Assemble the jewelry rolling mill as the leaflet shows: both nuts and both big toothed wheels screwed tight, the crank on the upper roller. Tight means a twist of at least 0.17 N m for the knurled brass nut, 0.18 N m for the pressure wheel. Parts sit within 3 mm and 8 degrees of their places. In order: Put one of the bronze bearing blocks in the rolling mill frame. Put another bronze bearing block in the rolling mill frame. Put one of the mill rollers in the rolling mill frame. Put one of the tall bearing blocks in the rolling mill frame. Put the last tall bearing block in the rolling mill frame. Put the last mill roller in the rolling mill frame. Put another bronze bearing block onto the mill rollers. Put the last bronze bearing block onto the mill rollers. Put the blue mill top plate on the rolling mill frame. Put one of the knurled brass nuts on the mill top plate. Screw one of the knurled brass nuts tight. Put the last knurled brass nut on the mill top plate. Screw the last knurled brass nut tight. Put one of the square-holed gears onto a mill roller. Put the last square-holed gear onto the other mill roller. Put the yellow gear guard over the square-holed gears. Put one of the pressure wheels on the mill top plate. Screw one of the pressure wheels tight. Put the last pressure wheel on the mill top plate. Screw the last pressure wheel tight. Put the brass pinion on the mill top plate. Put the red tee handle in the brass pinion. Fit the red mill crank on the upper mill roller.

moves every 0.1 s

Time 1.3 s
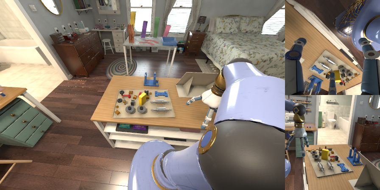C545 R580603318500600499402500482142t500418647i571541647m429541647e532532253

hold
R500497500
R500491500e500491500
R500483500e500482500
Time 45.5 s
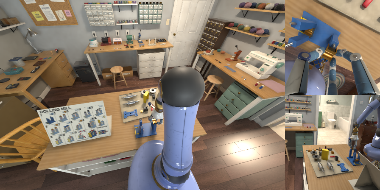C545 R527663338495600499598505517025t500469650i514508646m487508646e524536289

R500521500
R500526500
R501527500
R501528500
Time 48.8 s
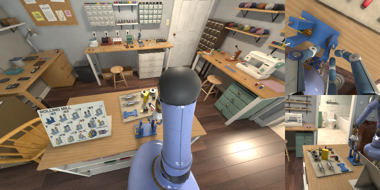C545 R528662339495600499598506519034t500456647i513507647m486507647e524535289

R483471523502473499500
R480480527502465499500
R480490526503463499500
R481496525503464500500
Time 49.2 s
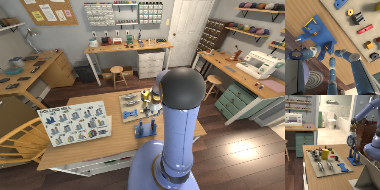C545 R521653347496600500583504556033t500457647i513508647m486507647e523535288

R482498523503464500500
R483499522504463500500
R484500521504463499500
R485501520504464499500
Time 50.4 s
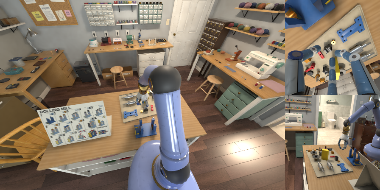C545 R501655374496600506437493577033t500457647i513508647m486507647e519544306

R487504517504464497500
R487505517503464497500e498509513
R488505517503464497500e498510513
R487505517504463497500
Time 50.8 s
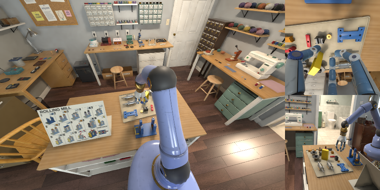C545 R495657382497600509404495526033t500457647i513508647m486507647e518548313

R487505517504464497500
R487506517503464496500
R487506517503464496500
R487506518504464496500
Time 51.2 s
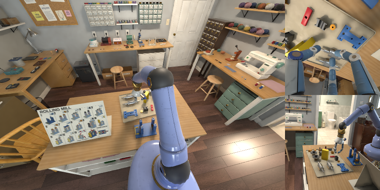C545 R490660390497599511404500471033t500457647i513508647m486507647e518554319

R487506518504464496500
R486507518504464495500
R485508519504464495500
R485509520503464495500
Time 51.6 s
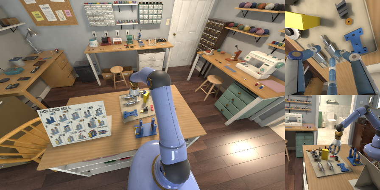C545 R484662397497599513429507430033t500457647i513508647m486507647e518561326

R485509521503464495500
R484510521504464495500
R482512523504464495500
R481515526504464494500
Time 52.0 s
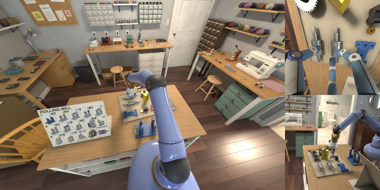C545 R476667407497599516483515403033t500457647i513508647m486507647e517572334

R480517527503466494500
R482519524503476496500
R486519520502487498500
R493512511502494499500
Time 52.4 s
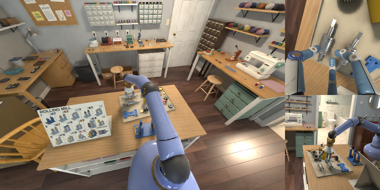C545 R469675418498599517520517404033t500457647i513508647m486507647e511589341

R497504503
hold
R500500500
Rt500487500
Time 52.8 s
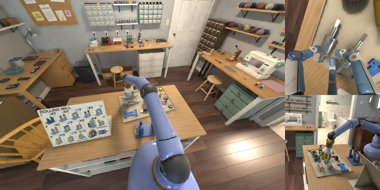C545 R468676418498598518522518404033t500457647i513508647m486507647e510590341

hold
hold
hold
hold
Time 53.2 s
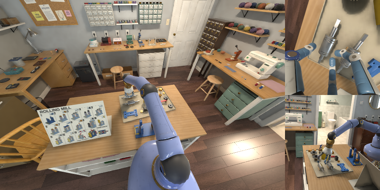C545 R468676418498598518522518404042t500444647i513508647m486507647e511590341

hold
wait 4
R501506500499497500500
R501514501498493500500
R500522503498494501500
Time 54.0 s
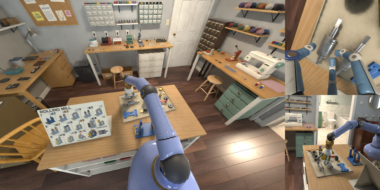C545 R468680419496599516528516405042t500444647i513508647m486507647e511593342

R500525504
R499522504
R498516504
R499509503
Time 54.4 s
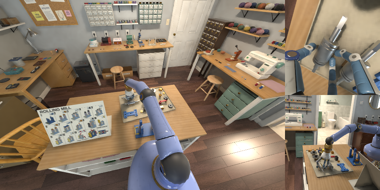C545 R468689420496599515529516406042t500444647i513508647m486507647e509601343

hold
hold
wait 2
Rt500503500i497498500m503499500
Rt500506500i495497500m505498500
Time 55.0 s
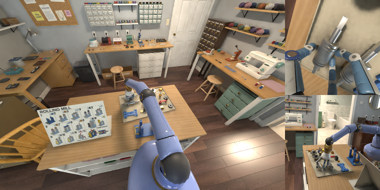C545 R468689421496599516529516406041t500444647i513507647m487507647e509602344

Rm505497500
Rt500505500i495497500m505497500
Rt500505500i495497499m505497499
Rt500501500i495496499m506496499
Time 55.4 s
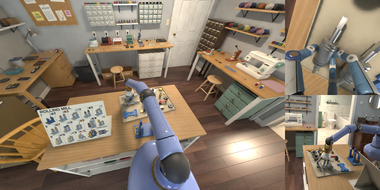C545 R468689421496599515529516406030t500450647i508506648m492506648e509602344

Rt500509499i489493493m511493493
Rt500519497i480487484m520487484
Rt500527494i473483475m527483475
hold
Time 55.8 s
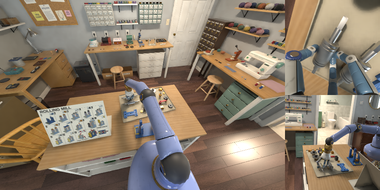C545 R468689420496599515529516406026t500452647i505505646m494505646e509602344

Rt500527493i473483476m527483476
Rm527483477
hold
Rt500526494
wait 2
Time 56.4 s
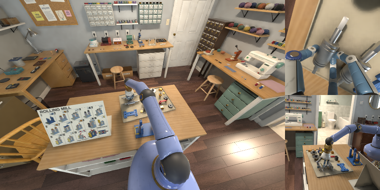C545 R468689421496599515529516406025t500453646i505505646m495505646e509603344

hold
hold
R500499501
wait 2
R500487501
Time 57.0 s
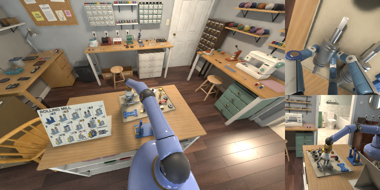C545 R468689420496599515529516406024t500453646i505505646m495505646e509603344

R499474501500500500500
R499466500
R500466499500500501500
R501477500
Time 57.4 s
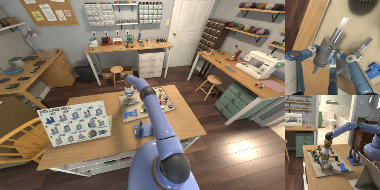C545 R468677421495599514529515405024t500453646i505505646m495505646e510597342

R500490500
hold
hold
R503489495
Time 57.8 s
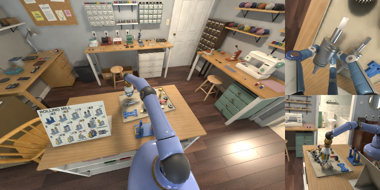C546 R468677420495599514529515405024t500453646i505505646m495505646e510596342

R505482491500502501500
R508479486499508502500
R509482482498513502500
R511484481497516502500
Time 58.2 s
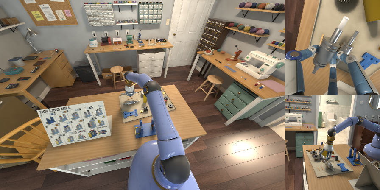C546 R471670414495599513515513402024t500453646i505505646m495505646e514585340

R511485480497518502500
R511486480497519501500
R510487482498518501500
R508488483498518501500
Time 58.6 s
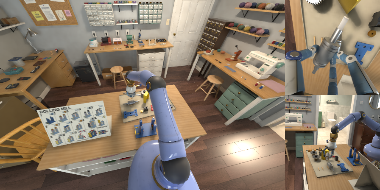C545 R476665406496599510487510401024t500453646i505505646m495505646e518574336

R509489484497518501500
R509489484497519501500
R508490484498519501500
R508490485498518501500
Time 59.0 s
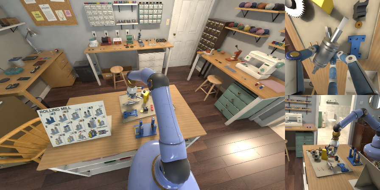C546 R479663400496600508463506407024t500453646i505505646m495505646e519567331

R508491485497518501500e498486490
R508491486497518500500
R507491486498519500500
R508492486498519500500
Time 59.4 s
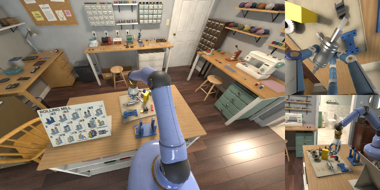C546 R483660393497600505435501424024t500453646i505505646m495505646e519561327

R508492486498518500500
R508492487498518500500
R507492486498519500500
R507492486498519499500
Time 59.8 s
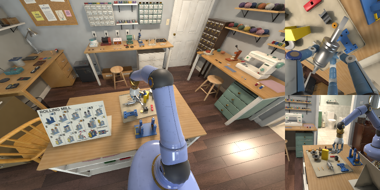C545 R486658387497600502416499445024t500453646i505505646m495505646e520557322

R507493486497518499500
R507493487497518499500
R507493487498519499500
R507493487498518499500
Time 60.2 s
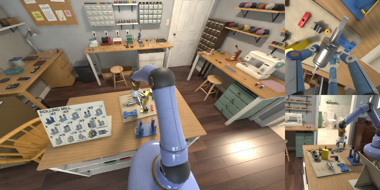C545 R489656382498600499404498471024t500453646i505505646m495505646e519553319

R507494487498518499500
R508494487498518498500
R507494488498518498500
R504494492499511499500
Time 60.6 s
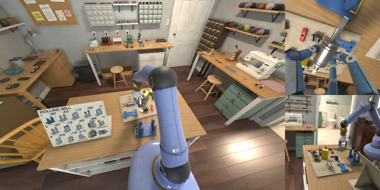C545 R492655377499600497400499496024t500453646i505505646m495505646e519550315

R502496497
hold
R500497500499500499500
hold
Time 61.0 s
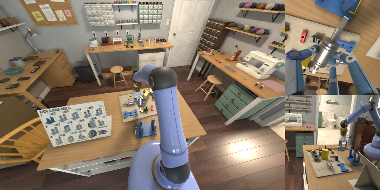C545 R492655376499600497400499497024t500453646i505505646m495505646e519549314

hold
hold
R500497499500500499500
R502496496500504498500
R505495491499512498500
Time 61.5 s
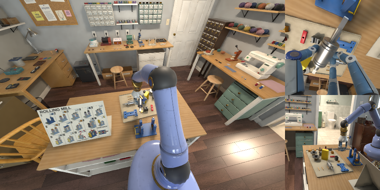C546 R492655376500600496400500500024t500453646i505505646m495505646e519549314

R507494487498517498500
R508494487498518498500
R508494486498519498500
R508495486498519498500
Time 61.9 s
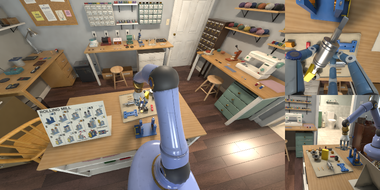C546 R495653370500600494404502526024t500453646i505505646m495505646e519546310

R507495486498518498500
R508495486498518497500
R508495485498519497500
R508495485498519497500
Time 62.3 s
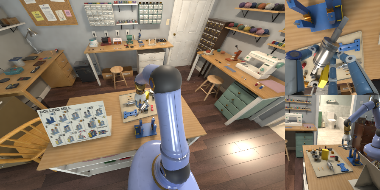C545 R498653365501600492413505549024t500453646i505505646m495505646e519544306

R509496485498518497500
R509497484498518497500
R509497483498518497500
R508497483498518497500
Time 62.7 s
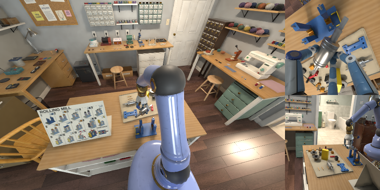C545 R502652358502599489430509571024t500453646i505505646m495505646e520541301

R510498483497519497500
R510500482497519496500
R511502481498518496500
R510504480498518496500
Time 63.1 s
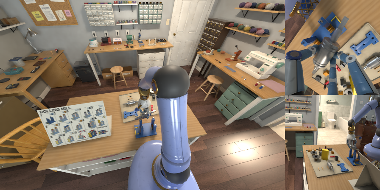C545 R507654349503599486457514589024t500453646i505505646m495505646e521539297

R511507480498518497500
R509511482498516497500
R507514487498512497500
R505517491499506498500
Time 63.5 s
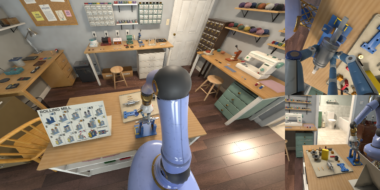C545 R510658343503599484478516596024t500453646i505505646m495505646e520539297

R503513496499502499500
R501504498
hold
hold
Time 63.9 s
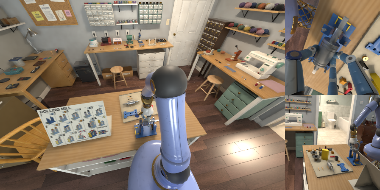C545 R511663341504599483481517597024t500453646i505505646m495505646e519540299

hold
hold
R500504500500500501500
R501511500
R501516500
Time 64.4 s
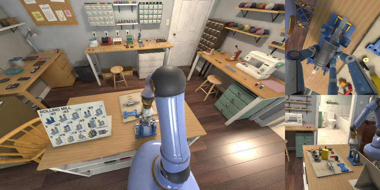C545 R511666341503599484481517597024t500453646i505505646m495505646e519541301

R500518499
R500518499
R500517500
R500513500
